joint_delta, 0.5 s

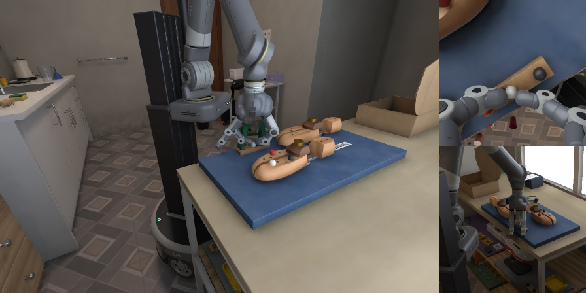R joints 27 12 -12 131 -7 44 119, 365 -239 46, 0 1 -100, -99 -14 0, 9, tips 0 -19 158, 30 109 169, 0 13 160, -30 106 172. Torso joints 652. Base. Camera 497 -854 343, -34 83 -43, 93 36 -5

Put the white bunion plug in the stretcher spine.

R472459505465457587511491t500503499i500494503m500495498r500505497 B500500500
